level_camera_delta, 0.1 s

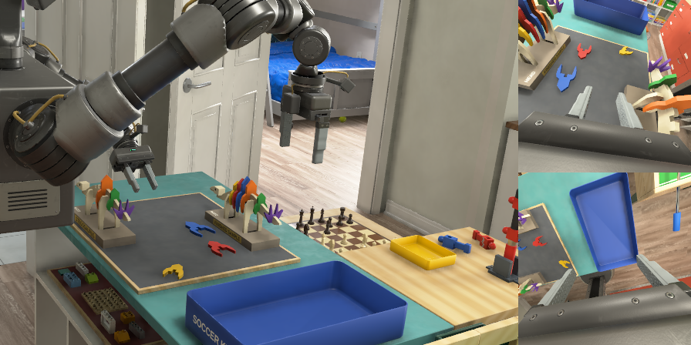R 120 413 1475, 0 100 0, 50 0 -86, 110. L -252 690 1960, 49 58 -65, -80 0 -60, 45. Camera 1577, 3 30 95, 100 -9 0

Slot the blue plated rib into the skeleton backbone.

R499499500500500500500 L554532505518493515500
